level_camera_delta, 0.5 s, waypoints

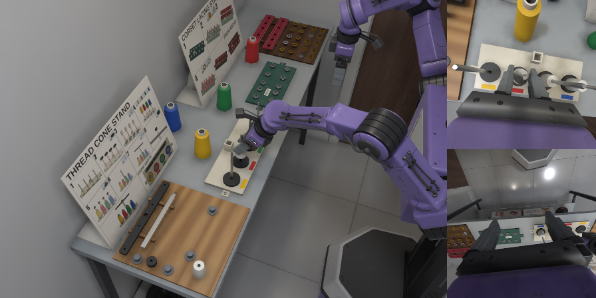R 356 872 1095, 0 100 0, -29 0 -96, 94. L 50 1041 940, -50 84 21, 39 1 92, 32. Base. Camera 1131, 0 75 66, 100 0 0

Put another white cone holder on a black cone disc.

R500500500 L500529500500500500495 B500500500
